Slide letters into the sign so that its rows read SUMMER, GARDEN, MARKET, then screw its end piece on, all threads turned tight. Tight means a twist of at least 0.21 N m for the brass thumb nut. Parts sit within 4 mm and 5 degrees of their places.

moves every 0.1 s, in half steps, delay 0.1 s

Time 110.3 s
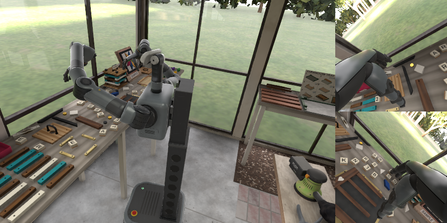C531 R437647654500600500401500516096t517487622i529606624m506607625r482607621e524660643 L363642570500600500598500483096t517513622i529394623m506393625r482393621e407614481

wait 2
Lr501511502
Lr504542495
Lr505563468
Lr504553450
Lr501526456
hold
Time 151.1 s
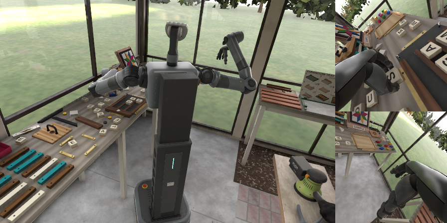C531 R612614647500600500476500597096t517487622i529606623m506607625r482607621e637628563 L406706670500600500462500408034t517479623i526428625m506429625r487459558e397652559

L593510556500498500500
L589510552500496500500
L571510542
L549506527
L524502513
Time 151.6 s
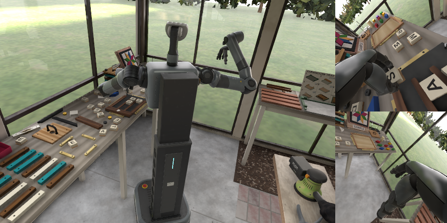C531 R612614647500600500476500597096t517487622i529606623m506607625r482607621e637628563 L430708684500600499463499407034t517479623i526428625m506429625r487458557e408657574

hold
hold
hold
L500512500500500498500
L502526502500502498500
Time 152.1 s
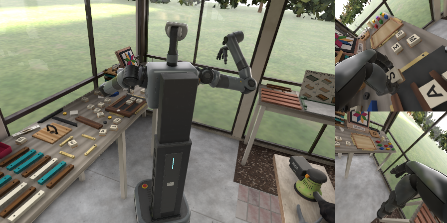C531 R612614647500600500476500597096t517487622i529606623m506607625r482607621e637628563 L430709684500600500463500407034t517479623i526428625m506429625r487458557e409657574

L502534502500502498500
L500534502500502498500
L500530500
L500524498
L496514490
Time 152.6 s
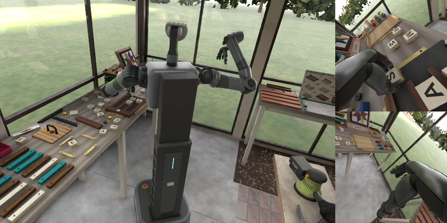C531 R612614647500600500476500597096t517487622i529606623m506607625r482607621e637628563 L431717685502600500462500408034t517479623i526428625m506429625r487458557e411659575

L492504482
L489500472
L487500462t501485497i499507499m500508498r500499500e475498465
L483500452t500495499i500503499m500503499r500499500
L481500448t500501500i500499500m500499500r500501500
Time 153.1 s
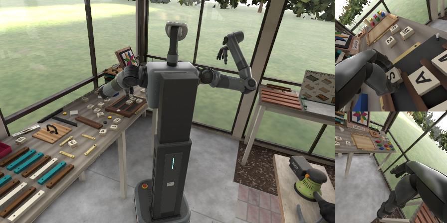C531 R612614647500600500476500597096t517487622i529606623m506607625r482607621e637628563 L427718676501600500462500407035t517480623i526428625m506428625r486457557e406660567

L483500454t500501500i500499500m500499500r500501500
L487498466t500501500i500498500m500498500
L494500482t500502500i500497500m500498500
Lt500503500i500496500m500497500
Li500498500
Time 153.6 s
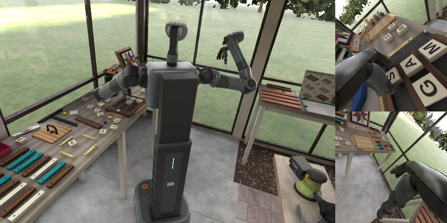C531 R612614647500600500476500597096t517487622i529606623m506607625r482607621e637628563 L425718669502600500462501407042t517483624i526424625m506425625r487458557e402660559

Lt500501500i500499500m500498500r500501504
L500496500r500502506
L500482500r500501508
L496464500t500502500i500497500m500497500
L482448496500500502500t500504500i500495500m500495500r500500504
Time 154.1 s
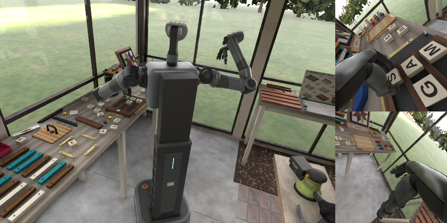C531 R612614647500600500476500597096t517487622i529606623m506607625r482607621e637628563 L424714669502600500462500407045t517484624i526423625m506423625r487460564e401658559

L462442491500502504500t500504500
L434456485502502506500
L410478478504502508500
L401492474504502510500
L399498474504502512500
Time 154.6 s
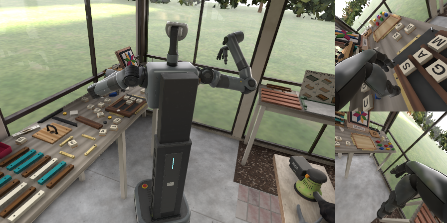C531 R612614647500600500476500597096t517487622i529606623m506607625r482607621e637628563 L406705665495600502460500408053t517488624i527419625m506418625r487460566e395651553

L401500474506502512500
L403500476506504512500
L401502474504502514500
L401502476506502514500
L401506474506502512500
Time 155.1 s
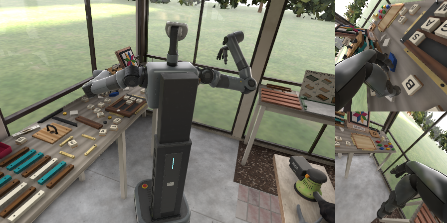C531 R612614647500600500476500597096t517487622i529606623m506607625r482607621e637628563 L379705658483598508458500409053t517488624i527419625m506418625r487460566e391646547

L401506474506502512500
L403510474506502512500
L403512476506502512500
L403514476504502512500
L408514478504502510500
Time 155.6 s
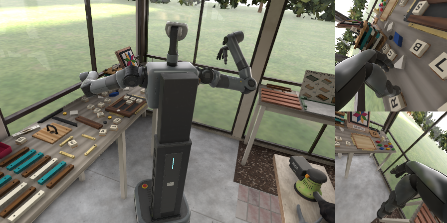C531 R612614647500600500476500597096t517487622i529606623m506607625r482607621e637628563 L352708652473595513457500410053t517488624i527419625m506418625r487460566e390645547

L428514482504502508500
L450510487502502506500
L474504493
hold
hold
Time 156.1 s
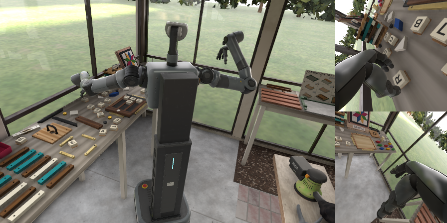C531 R612614647500600500476500597096t517487622i529606623m506607625r482607621e637628563 L340710650470594515455500411053t517488624i527419625m506418625r487460566e391645551

hold
L498512502
L496526506
L494536508
L492536508t500496500i500503500m500503500
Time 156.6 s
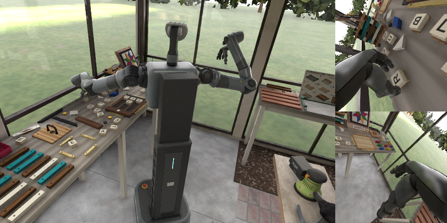C531 R612614647500600500476500597096t517487622i529606623m506607625r482607621e637628563 L339715651470594515455500411053t517488624i527419625m506418625r487460566e393647555

L492532506t500494500i500505500m500506500
L492526504t500494500
L496516502t500495500i500505500m500506500
Lt500496500i500505500m500506500
Lt500497500i500505500m500506500
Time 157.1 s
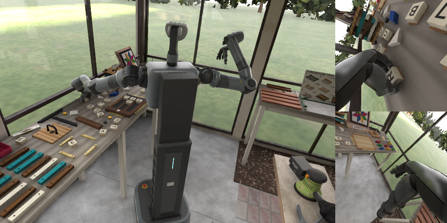C531 R612614647500600500476500597096t517487622i529606623m506607625r482607621e637628563 L338721652470594515455500410039t517481624i526425625m506426625r487460566e396648562

Lt500501500i500505500m500501499
Li500502500
Lt501492499i500502500m500504499
L500496500t502483497i500505499m500508498r500500497
L500482500t502478495i499508498m500511497
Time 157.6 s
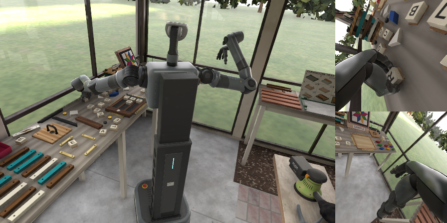C531 R612614647500600500476500597096t517487622i529606623m506607625r482607621e637628563 L338720652470594515455500410036t517481624i526428625m506428625r487460566e395648561

L500462500r500500497
L510442502i499510498m500512497r500500497
L524432507r500500497e477476453
L558446515500498500500r500500497e479480448
L588468522
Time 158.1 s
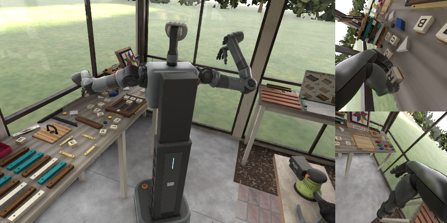C531 R612614647500600500476500597096t517487622i529606623m506607625r482607621e637628563 L344707653469594515456500410034t517480623i526428625m506429625r487460561e390644551

L603488526502498500500r500499497
L605496528502498500500
L605500528
L605500528500498498500t501480496m500511496r500499499
L605502528500496498500
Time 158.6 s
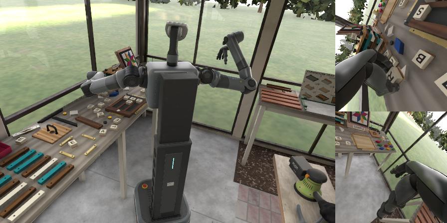C531 R612614647500600500476500597096t517487622i529606623m506607625r482607621e637628563 L372705660469594515458500409034t517480623i526428625m506429625r487459558e391647546

L605502528
L605500528500498500500r500499499
L603500528500498500500
L603502528
L605504528502498500500
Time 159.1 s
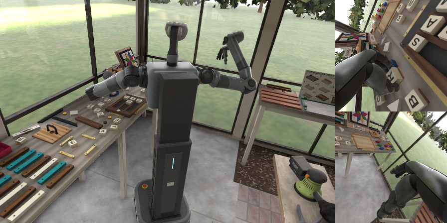C531 R612614647500600500476500597096t517487622i529606623m506607625r482607621e637628563 L400705667469594513460500408034t517480623i526429625m506429625r486457557e396655551

L605504528
L603506526500498500500
L603506528500498500500
L603508528500498500500
L601510528500498500500
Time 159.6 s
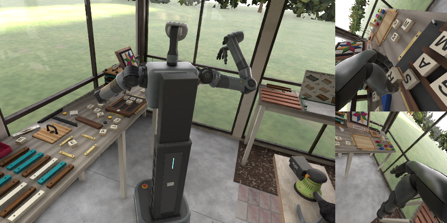C531 R612614647500600500476500597096t517487622i529606623m506607625r482607621e637628563 L428707675468594513462500408034t517480623i526429625m506429625r486457556e407664561

L595510526500496500500
L576506520
L552504513
L526502507
hold
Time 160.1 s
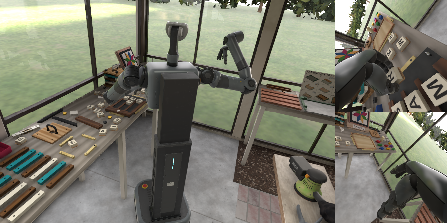C531 R612614647500600500476500597096t517487622i529606623m506607625r482607621e637628563 L445709679468594512464500407034t517480623i526429625m506429625r486457556e416668569

hold
hold
L500512498500502502500
L500526498
L500534496500502502500
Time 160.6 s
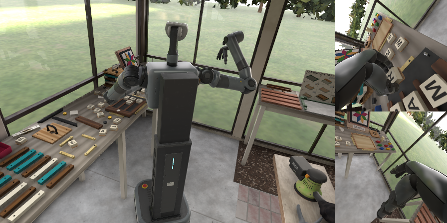C531 R612614647500600500476500597096t517487622i529606623m506607625r482607621e637628563 L445711679467594513463500407034t517480623i526429625m506429625r486457556e417669568

L500534498
L500532498
L500524498
L496514492
L494504482
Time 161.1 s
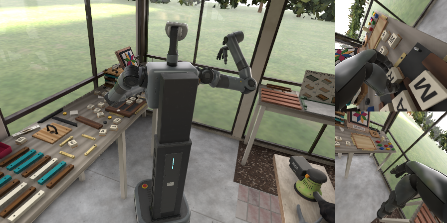C531 R612614647500600500476500597096t517487622i529606623m506607625r482607621e637628563 L445718678467593513462500407034t517480623i526429625m506429625r486457556e418670567

L489502470
L485502462t501485497i500507499m500508497
L481500452t501495499i500502499m500503499
L479500448t500501500i500499500m500499500
L483500454t500501500i500499500e473494457
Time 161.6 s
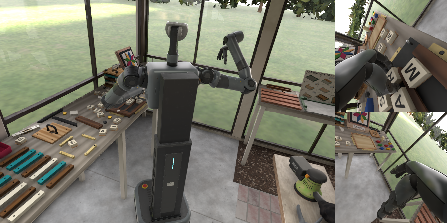C531 R612614647500600500476500597096t517487622i529606623m506607625r482607621e637628563 L441718669467593513462500407036t516481623i526428625m506429625r486457556e414671559

L487500466t500502500i500498500m500498500
L492500482t500502500i500498500m500498500
Lt500504500i500496500m500497500
hold
Lt500502500i500498500
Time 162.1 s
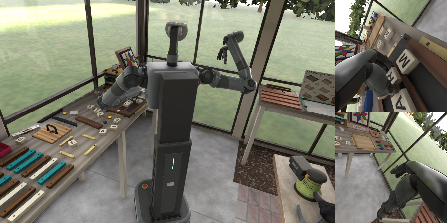C531 R612614647500600500476500597096t517487622i529606623m506607625r482607621e637628563 L439718663467593513462500407044t516485624i526424625m506425625r486457556e410670552

Li500499500
hold
L500486500
L500466498t500502500i500498500m500497500r500500501
L496436494500498500500t501504500i500495500m500494500r500501505
L490412486498496498500t501503500
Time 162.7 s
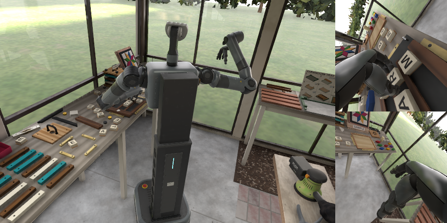C531 R612614647500600500476500597096t517487622i529606623m506607625r482607621e637628563 L439713663467594513462500407047t516486624i526422625m506423625r486457557e408668553

L483402474498492494500r500501505
L477402461498488492500r500501505
L469410449496488492500r500501505
L461416443496492492500
L451428435496498490500
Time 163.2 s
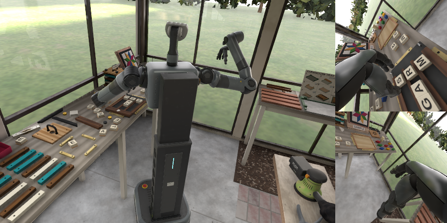C531 R612614647500600500476500597096t517487622i529606623m506607625r482607621e637628563 L433688653471595509470500405054t517489623i527419625m506418625r487459565e400661546

L444440429496504490500
L438454423496508492500
L434462419496514492500
L434468419496518492500e496466406
L432474418496520494500e508476408
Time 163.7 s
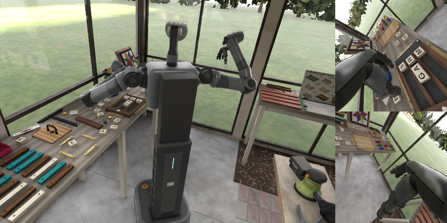C531 R612614647500600500476500597096t517487622i529606623m506607625r482607621e637628563 L418675633480598509463501407054t517489623i527418625m506418625r487459566e394651522

L430482416494522494500e518488416
L430488414494524494500
L436498411496526494500
L446508405494530494500
L458518401494534494500
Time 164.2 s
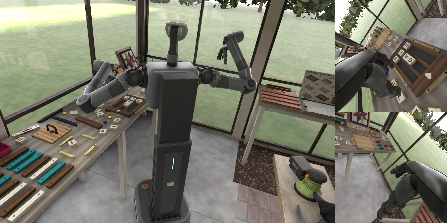C531 R612614647500600500476500597096t517487622i529606623m506607625r482607621e637628563 L401671611487599510443500418054t517489623i527418625m506418625r487459566e401650502

L470528399494536494500
L480538400494536494500
L488544400492538494500
L496550402492538496500
L504554404494536496500
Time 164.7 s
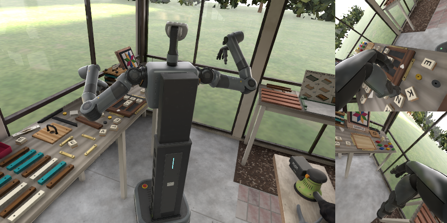C531 R612614647500600500476500597096t517487622i529606623m506607625r482607621e637628563 L395679587494599508421500439054t517489623i527418625m506418625r487459566e409652492

L510558406494536496500
L514560406492536496500
L518562408492536498500
L522562412494536498500
L526562415494536498500
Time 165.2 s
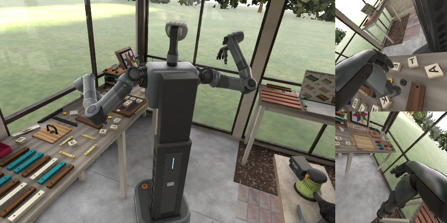C531 R612614647500600500476500597096t517487622i529606623m506607625r482607621e637628563 L399695560499600504404500472054t517489623i527418625m506418625r487459566e421649479

L528562417494536498500
L526554431494530500500
L521542448496522500500
L511524470498514500500
hold
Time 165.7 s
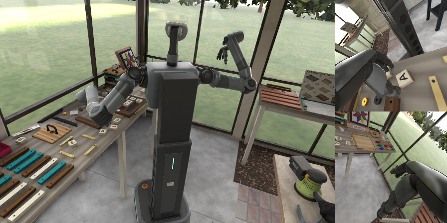C531 R612614647500600500476500597096t517487622i529606623m506607625r482607621e637628563 L405709542500600501400500498054t517489623i527418625m506418625r487459566e427645473

L500500498498500500500
hold
L500500500
L502510498
L502522496
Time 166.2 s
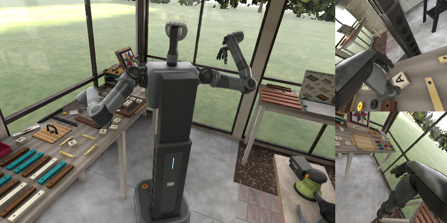C531 R612614647500600500476500597096t517487622i529606623m506607625r482607621e637628563 L405710541500600500400500499054t517489623i527418625m506418625r487459566e427645473

L502532496500498500500
L500538498t500498500i500502500m500502500
L500536498t500495500i500505500m500505500
L500530498t500495500m500505500
L500518500t500495500i500505500m500505500
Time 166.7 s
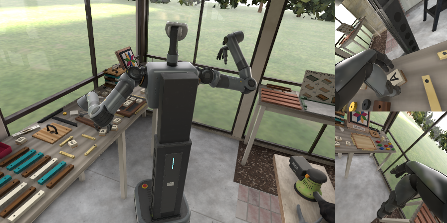C531 R612614647500600500476500597096t517487622i529606623m506607625r482607621e637628563 L406718540500600500400500498050t517487624i527420625m506420625r487459566e427647474

Lt500496500i500505500m500505500
L500500500t500496500i500505500m500505500
Lt500496500i500505500m500505500
Lt499500500i500505500m500506500
Lt500497500i500501500m500502500
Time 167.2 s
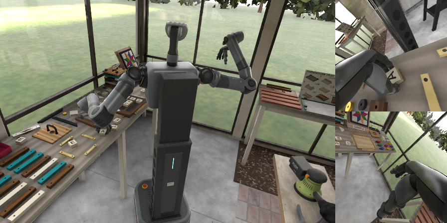C531 R612614647500600500476500597096t517487622i529606623m506607625r482607621e637628563 L405720540500600500400500498037t517482624i526428625m506428625r487459566e427648474

Lt501489498i500504499m500504498r500500498
L500484500t502480496i500506498m500506497r500500497
L500464500t502479496i499508498m500508497
L506444512500498500500t501480496i499510498m500510497r500500497
L511430528500492500500i499511498m500511497r500500497
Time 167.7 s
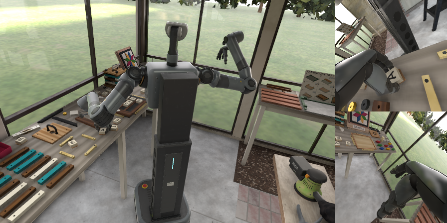C531 R612614647500600500476500597096t517487622i529606623m506607625r482607621e637628563 L405715540500600500400500498035t517480623i526428624m506428625r487459564e428646473

L523444559500486500500
L534470587500478500500r500500497
L538488603500474500500
L540496605500474500500
L542500605500474500500i499510498m500510497r500499498
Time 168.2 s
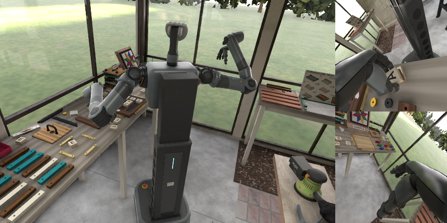C531 R612614647500600500476500597096t517487622i529606623m506607625r482607621e637628563 L413705560500600500402500481034t517480624i526429625m506429625r487459559e422652480

L542500605502474500500
L542500605502472500500
L542500607502472500500r500499498
L542500607502474500500
L542500607502474500500
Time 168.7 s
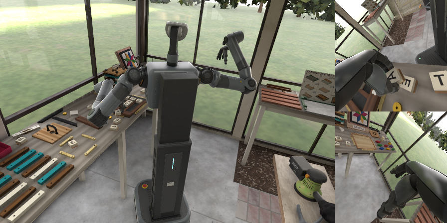C531 R612614647500600500476500597096t517487622i529606623m506607625r482607621e637628563 L424705585500600499408500460034t517480624i526429625m506429625r487458557e416660493

L542502607502472500500
L542502607502472500500
L542502605502472500500e502540584
L542502605502472500500e510540586
L542504607502472502500t503480496e514536588
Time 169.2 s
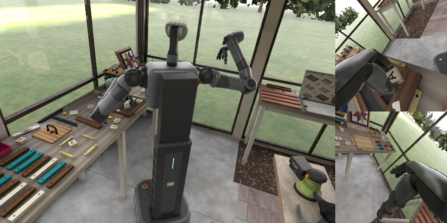C531 R612614647500600500476500597096t517487622i529606623m506607625r482607621e637628563 L436705616500600499423500437034t517480624i526429625m506429625r486458556e413672519

L540504607502472502500
L542506607502474500500
L542506607502474500500
L542508607502472500500
L542508605502472502500
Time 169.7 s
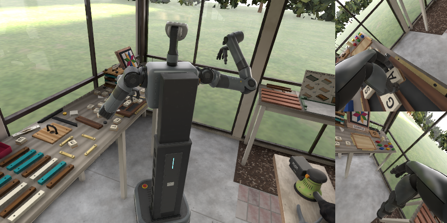C531 R612614647500600500476500597096t517487622i529606623m506607625r482607621e637628563 L446706641500600499439499421034t517480624i526429625m506429625r486458556e417678539

L542508605502472502500
L542508605502474502500
L536508589502478500500
L528506569504482500500
L515504538
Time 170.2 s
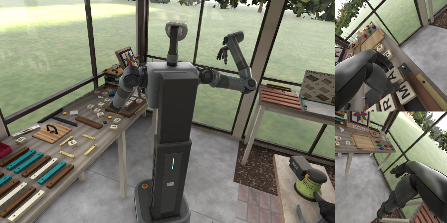C531 R612614647500600500476500597096t517487622i529606623m506607625r482607621e637628563 L457708668500600499459499409034t517480624i526429625m506429625r486458556e428678562

L506502514502496502500
hold
hold
L498514500498502498500
L498526502
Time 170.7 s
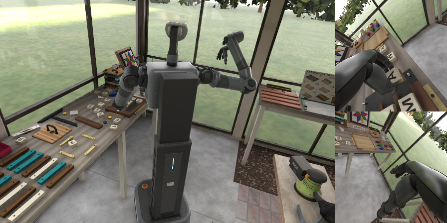C531 R612614647500600500476500597096t517487622i529606623m506607625r482607621e637628563 L459708673500600500464500407034t517480624i526429625m506429625r486458556e431678566

L498534502498502498500
L498536502
L500532500
L500524498t501480495
L496514490
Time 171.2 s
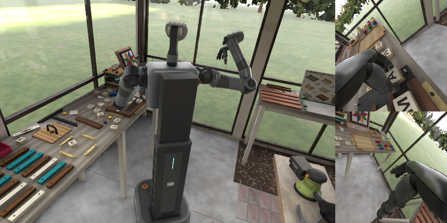C531 R612614647500600500476500597096t517487622i529606623m506607625r482607621e637628563 L459717673501600498462499407034t517480624i526429625m506429625r486458556e432678565

L494504482
L489502472
L485502462498500500500t501485497i499508498m500507498
L481502452t500495499i500503499m500503499e493512456
L479502446t500501500i500499500m500499500
